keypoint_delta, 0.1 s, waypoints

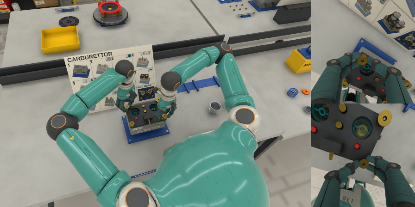R 87 802 533, 0 100 1, 74 -1 67, 13, tips 0 -16 145, 12 15 146, -12 14 146. L -87 801 582, -1 100 0, 68 1 73, 13, tips 0 16 145, 12 -14 146, -12 -15 146. Base. Camera 932, 5 80 60, 100 -6 0

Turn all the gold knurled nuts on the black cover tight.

R500500500505500514492500487t500514494i500489496m500490496 L500500499496500487507500515t500484494i500511496m500512496 B500500500
